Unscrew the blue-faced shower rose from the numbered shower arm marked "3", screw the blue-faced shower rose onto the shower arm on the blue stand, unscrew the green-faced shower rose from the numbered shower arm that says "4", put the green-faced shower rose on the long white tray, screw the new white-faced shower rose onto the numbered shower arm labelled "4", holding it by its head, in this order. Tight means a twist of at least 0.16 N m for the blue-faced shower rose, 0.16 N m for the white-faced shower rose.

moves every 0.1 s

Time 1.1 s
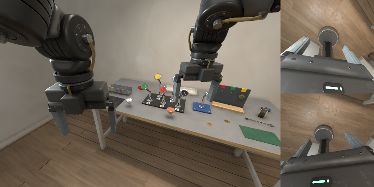C527 R544550338500600500600500506110e585481287 L466555306500600500600500506110e413473264 E497527

hold
R500498500 L500499500
R500495500e500495500 L500495500e500495500
R500490500e500490500 L500490500e500490500
R500485500e501484501 L500484500e500484500
R500480499e500480500 L500480499e500480500
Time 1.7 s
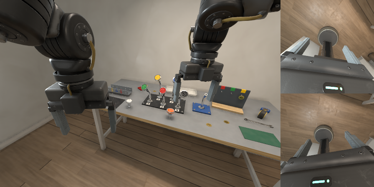C527 R544550338500600500600500506110e585480286 L466555306500600500600500506110e413472264 E497527

R500475500e499476499 L500475499e500477499
R500471500e497474498 L500471499e501475497
R500471500e497475498 L500471500e501475497
R500474499e499476499 L500474500e501476499
R500477499e500477500 L500477500e500477500
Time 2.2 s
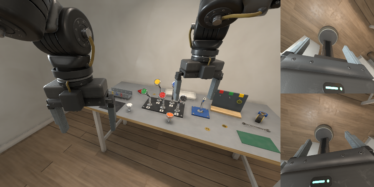C527 R544548338500600500600500506110e584480286 L466553306500600500600500506110e413473263 E497527

R500479500e501477501 L500478500e500477501
R500477501e500477501 L500477500e500476501
R500476500e500476500 L500476500e500476501
R500476500e500476500 L500477500e500476501
R500476499e500476500 L500476500e500476500
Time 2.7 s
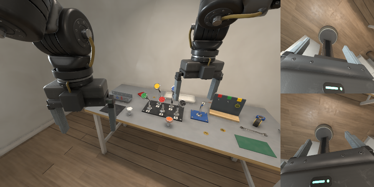C527 R544549338500600500600500506110e584479286 L466553306500600500600500506110e413472263 E497527

R500475500e500476500 L500475500e500476500
R500477500e500477500 L500476500e500476500
R500476500e500476500 L500476500e500476500
R500476500e500476500 L500476500e500476500
R500476500e500476500 L500477500e500476500
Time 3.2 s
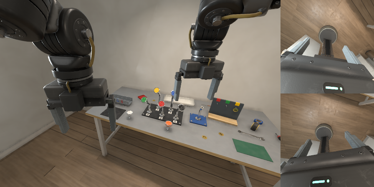C527 R544549338500600500600500506110e584479286 L466553306500600500600500506110e413472263 E497527

R500477499e500477500 L500477499e500477500
R500477499e500477500 L500477500e500477500
R500477500e500477500 L500477500e500477500
R500477500e500477500 L500477500e500477500
R500478500e500477501 L500478500e500477500
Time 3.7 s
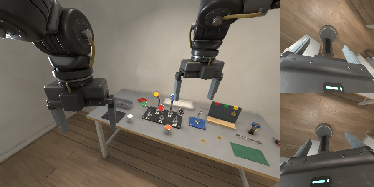C527 R544549338500600500600500506110e584480286 L466553306500600500600500506110e413473263 E497527

R500477500e500477501 L500477500e500477500
R500477500e500477500 L500476500e500477500
R500478500e500477500 L500478499e499478501
R500481500e502479502 L500481499e499478502
R500486500e503482503 L500486500e499481504
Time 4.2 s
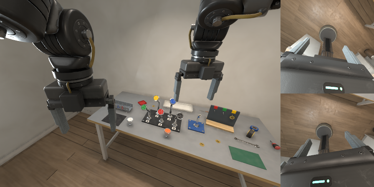C527 R544549338500600500600500506110e584479286 L466554306500600500600500506110e413472264 E497527

R500492500e503489502 L500492500e499488503
R500497500
hold
hold
hold
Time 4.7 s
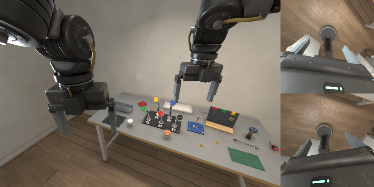C527 R544551338500600500600500506110e585481286 L466555306500600500600500506110e413473264 E497527

hold
hold
B504500498
B511500494
B521500488
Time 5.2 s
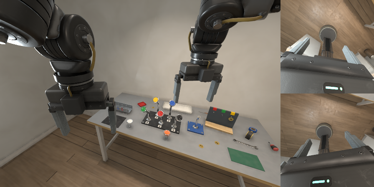C527 R544550338500600500600500506110e585481288 L466555306500600500600500506110e413473266 E497527

B530500482
B539499477
R501502506 B546499473
B553499470
B559498467
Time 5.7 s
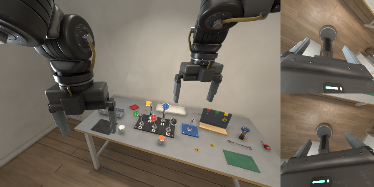C527 R544550338500600500600500506110e586481289 L466555306500600500600500506110e413473269 E497527

L501500501 B564498464
B569498462
B571497461
R501501502 B573497458
R502501502 B573497460
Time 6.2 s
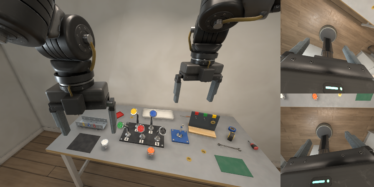C527 R544550337500600500600500506110e585481286 L466555306500600500600500506110e413473264 E497527

B573497460
L501499499 B570497460
B566498464
B562498467
B557498468
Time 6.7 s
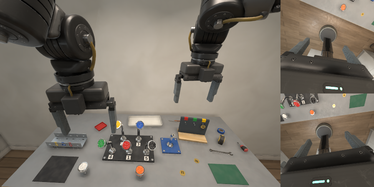C527 R544551337500600500600500506110e585481286 L466555306500600500600500506110e413473264 E497527

B550498471
B543499477
B535499482
B526499485
R498498496 B518499490
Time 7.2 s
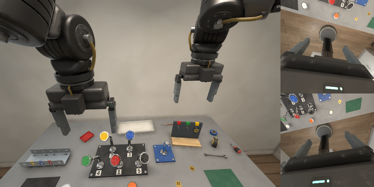C527 R544551337500600500600500506110e585481285 L466555306500600500600500506110e413473263 E497527

L499498495
hold
hold
hold
R501500500
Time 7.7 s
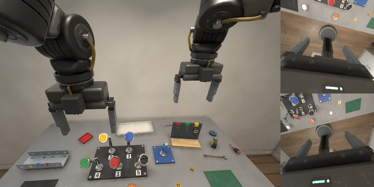C527 R544550338500600500600500506110e585481287 L466555306500600500600500506110e413473265 E497527

L501501502
hold
hold
hold
hold
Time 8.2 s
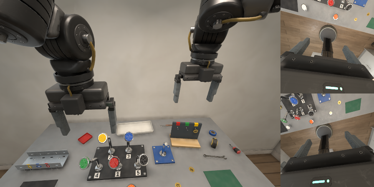C527 R544551338500600500600500506110e585481286 L466555306500600500600500506110e413473264 E497527

B500500500 E502505
E509524
E517550
E524568
E522565
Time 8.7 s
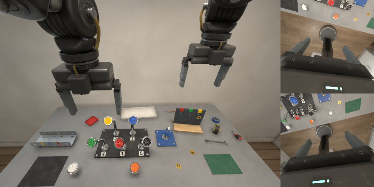C536 R550547336500600500600500501110e588477283 L470552309500600500600500501110e415470270 E500536

hold
hold
hold
hold
hold
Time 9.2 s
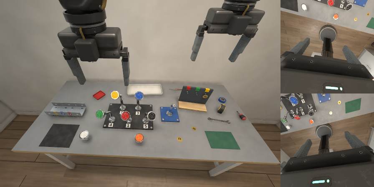C544 R555544335500600500600500496110e590475280 L474549312500600500600500496110e417467276 E503545

hold
hold
R493511504502498500500 L500496501507490499500e493502501
R485523510504496500500 L500493503515481498500e488503501
R476536517507493501500 L500490505520474496500e485505504
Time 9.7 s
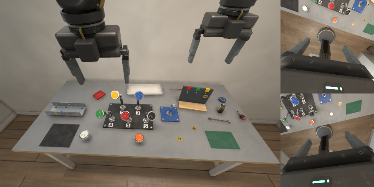C544 R553548337500600502600500498110e591476283 L474548313501600508600499507110e415467277 E503545

R470543522510490501500 L500490506521473494500e488506507
R467549525512487501500e502528534 L500490506519475493500e492505506
R465552526514486500477e497530536 L500491505516479493500
R464553526515485500500 L500494503510487495500
R464552526516485499500 L500497501505495498500
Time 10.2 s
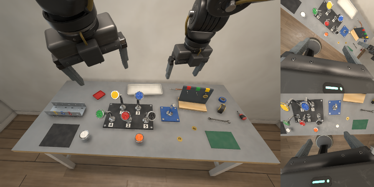C544 R540568347498598519599499515105e589488298 L475543315502593536590483539110e412468277 E503545

R464552525516485499500
R463553526516485498500e471528531
R463553527516485497500e466530530
R463553528516486496500e465539532
R464552527517487495500e467549533
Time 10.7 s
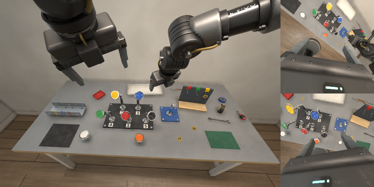C544 R521596361494590544591487539087e575503313 L474543315502593538590482540110e412468277 E503545

R465552526517487495500
R466549524516487495500e468553525
R467547523515488494500e468552520
R471541520513490494500e472548515
R475536518512492495500e477547512
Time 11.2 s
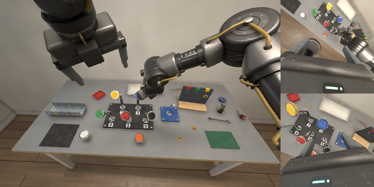C544 R505619372491578562580469551087e560527324 L474543315502593538590482540110e411468276 E503545

R479530515509494496500e483540508
R483526512507495497500e484532505
R488519509505497498500
R491514506
R495507503
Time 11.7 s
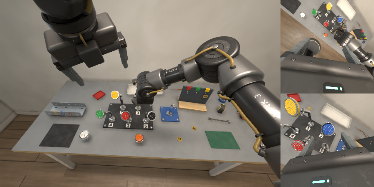C544 R497630377490571569575460552087e553541326 L474543315502593538590482540110e411468277 E503545

hold
hold
hold
hold
R500508509e503511501
R499516519501500500500e503524503
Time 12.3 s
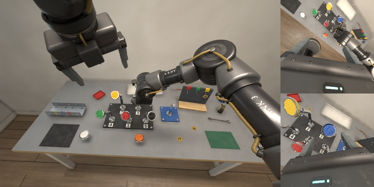C544 R497632380490571569575460552087e553542327 L474543315502593538590482540110e411468277 E503545

R499523527e501530503
R499524529
R498523527
R497521523e494524499
R497517518e498524499
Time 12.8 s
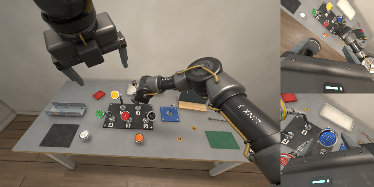C544 R496643392490571570575460552087e551556327 L474544315502593538590482540110e411469276 E503545

R499515515e497523498
R499512512
R499509509500500500460
R499505505500500500460
R499502501500500500460
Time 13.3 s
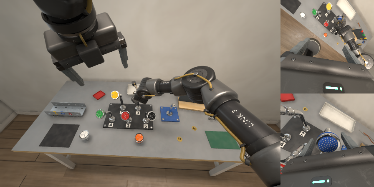C544 R495648396490571570575460552087e549563326 L474543315502593538590482540110e411468277 E503545

hold
R500499499500500500460
R499500498500499500490
R499500498500497497490
R499500498502482483490e499500500
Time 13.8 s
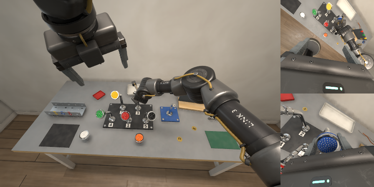C544 R495648397490571570573457553064e549563326 L474543315502593538590482540110e411468277 E503545

R499500498504466467500e500501500
R499500498506455456500e500501500
R499500498506452453500e501501500
R499500499506452453500e501500500
R499499499506453454500e500499500
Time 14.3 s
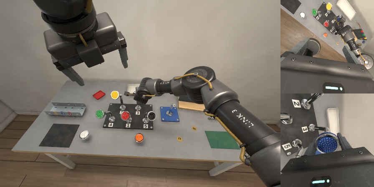C544 R495648397491571570482430569064e549563326 L474543315502593538590482540110e411468277 E503545

R499499499506453454500e500501500
R499499499506453454500e500501500
R499499499506453454500e500501500
R499498499506453454500e500500500
R499498500506452453500e499499500
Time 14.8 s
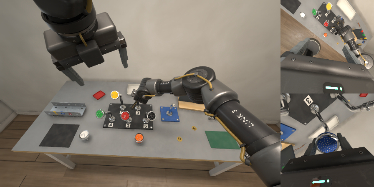C544 R495648396491571570409466522064e549563326 L474543315502593538590482540110e411468277 E503545

R499498500506452454500e499499500
R498498500506452453500e499499500
R498498500506453454500e499499500
R498498500506453454500e499499500
R498498500506453454500e499499500
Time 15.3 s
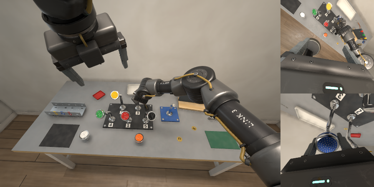C544 R495648396491571570430546445064e549563326 L474544315502593538590482540110e411469277 E503545

R497498499506453454500e499499500
R497498499506452454500e499498500
R497498498506453454500e500499500
R497498498506452454500e499498500
R497497497506453455500
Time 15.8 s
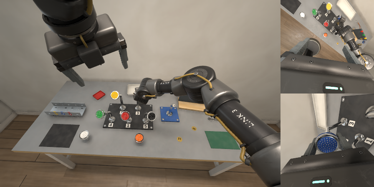C544 R496648396491571570531569435064e549563326 L474544315502593538590482540110e411469277 E503545

R497497497506452454500e487484499
R497497496506453454500e485481499
R497497496506455456500e483481498
R497497496504470471500
R498497496502486486500
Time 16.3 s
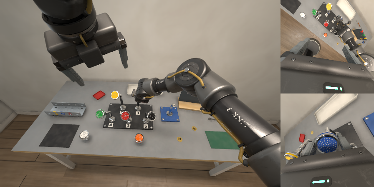C544 R496648396490571570593532481064e542555325 L474544315502593538590482540110e411468276 E503545

hold
hold
hold
R500499498500500500500
hold
hold
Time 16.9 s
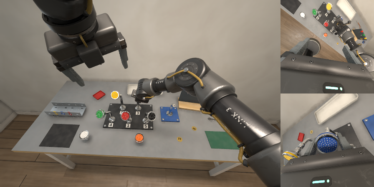C544 R496648396490571570594529484064e542555325 L474544315502593538590482540110e411468276 E503545

hold
R499498497500500500510
R498498496500503503500
R498498496498517518500
R500499499496534534500
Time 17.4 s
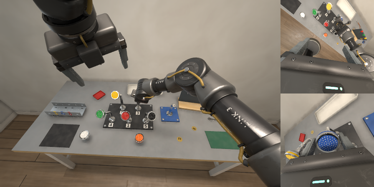C544 R495647396490571570591536477074e543555325 L474544315502593538590482540110e412469277 E503545

R501501501494544544500
R502502502494546545500
R502502502494546546500
R501501501494546546500
R500500501494546546500
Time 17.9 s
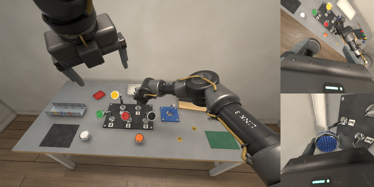C544 R495648396490571570519570432074e554568326 L474544315502593538590482540110e411469277 E503545

R500500500494546545500
R500500500494546545500
R500500501494546546500
R501500501494546546500
R501500500494546546500
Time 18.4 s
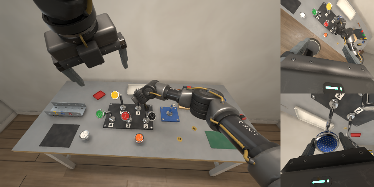C544 R496648396490571570416532456074e561584322 L474544315502593538590482540110e411468277 E503545

R500500499494546546500
R500500500494546545500e503539482
R499500500494546545500
R499500500494546545500
R499500500495546545500
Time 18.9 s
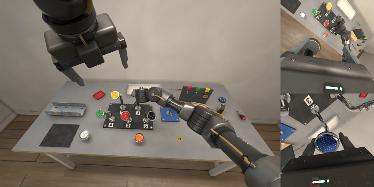C544 R495648397490571569413460529074e562602314 L474544315502593538590482540110e411469277 E503545

R500500500495547546500
R500500499495546545500
R499499499494546545500
R499500500494546545500
R499499500495546545500
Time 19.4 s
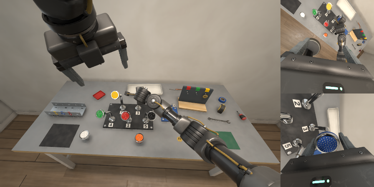C544 R495648396490571569503431572074e556615304 L474544315502593538590482540110e411468277 E503545

R500500500495546545500
R500500500495543543460
R500500500496530530460
R500499500499513512460
R500499500502488487460
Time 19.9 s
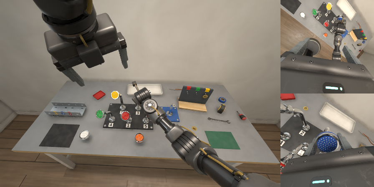C544 R496648396490571570574459553064e547621297 L474544315502593538590482540110e412468277 E503545

R499499500505467467490 L501500500
R499499500507455455490
R499499500507453453490
R499499500507453454500
R499499500508453454500
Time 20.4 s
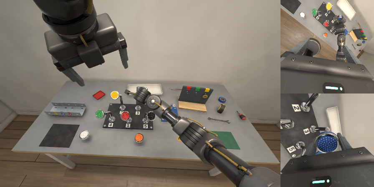C544 R495648396490572569493430571064e556614304 L474544315502593538590482540110e411468277 E503545

R499499500508452453500
R499499500508453453500
R499499500508453454500e511470520
R499499499508453454500
R499499499507452454500
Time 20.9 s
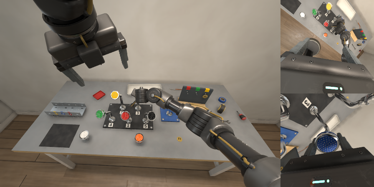C544 R496648396491571570408467522064e562600315 L474544315502593538590482540110e411468277 E503545

R499499499507452455500
R499500499506452455500
R499500499506452455500
R499500499506453455500
R499500499506453454500
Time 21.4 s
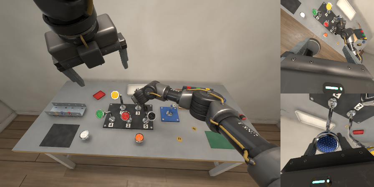C544 R496648397491570570423540450064e560582323 L474544315502593538590482540110e412469277 E503545

R500499499506453454500
R500499498506453454500
R500499498506454455500
R500498498506453454500
R500498498506454454500
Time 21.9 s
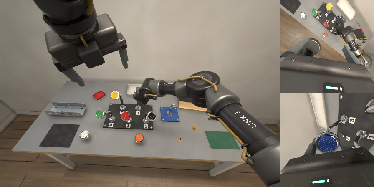C544 R496648396490570570522570432064e553566326 L475544315502593538590482540110e412468277 E503545

R500498498506454455500
R500497497506454455500
R500497497506456456500e478475498
R500497498504471471500
R500497498502487487500
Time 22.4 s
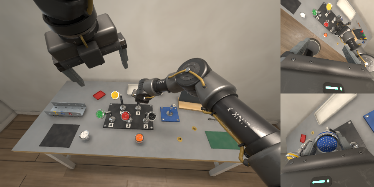C544 R496648396490571570593532481064e543555325 L475544315502593538590482540110e412468277 E503545

hold
hold
hold
R501499499500500500500
hold
hold
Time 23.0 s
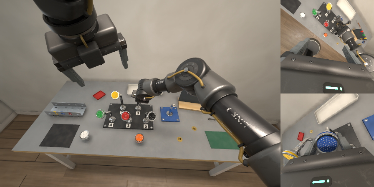C544 R496648396490571570595528485064e543555325 L475544315502593538590482540110e412469277 E503545

hold
R500498498500501501510
R500497498500504504500
R500497498498518518500
R500497498496534534500
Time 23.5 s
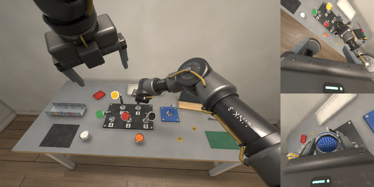C544 R496647396490571570587540472074e544555325 L475544315502593538590482540110e412469277 E503545

R499500499494544544500
R499501501494547546500
R499501502494547547500
R499501501494547547500
R500500501494546546500
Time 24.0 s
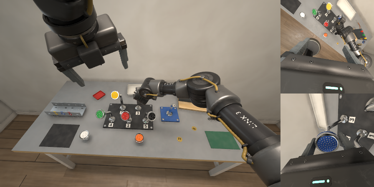C544 R496648396490571570498570429074e555568326 L474544315502593538590482540110e412469277 E503545

R500501500494546546500
R501500500494546545500
R500500500494546546500
R500500501494546546500
R500501501494546545500
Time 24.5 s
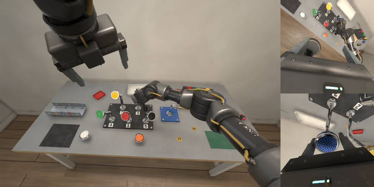C544 R495648396490571570411525462074e561584322 L474544315502593538590482540110e411469277 E503545

R500500500494546545500
R500500500494547546500
R500500499494547546500e501540479
R500500499494546546500
R500500499495546546500
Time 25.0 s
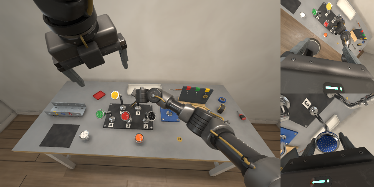C544 R496648396490571569413460529074e562602314 L474544315502593538590482540110e412469277 E503545

R499499500495546545500
R499499500494546545500
R499499500494547546500
R499500500494546545500
R499500500495547546500
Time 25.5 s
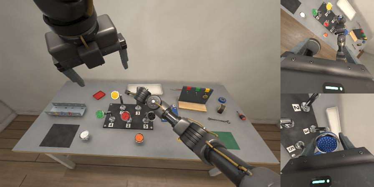C544 R496648396490571569503430572074e556615303 L474544315502593538590482540110e412469277 E503545

R500500500495547545500
R500500500495544542460
R499499500496530529460
R499499500499512512460
R500499500502487487460
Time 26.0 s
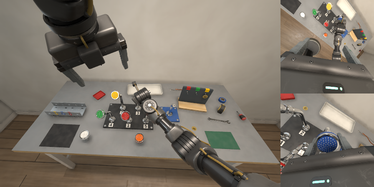C544 R496648396490571570574458553064e547621297 L475544315502593538590482540110e412469277 E503545

R500499500505467468490
R500499500507456457490
R500499500507453453490
R500499500507452452500
R500499500507452453500
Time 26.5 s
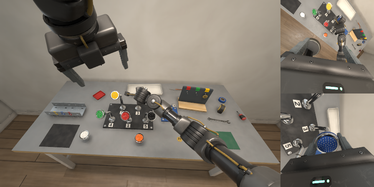C544 R495648396490571569482430569064e557614304 L474544315502593538590482540110e411469277 E503545

R500499500507453453500
R500499500508453454500
R500499500508452453500
R499499500507452454500
R499499500507452454500
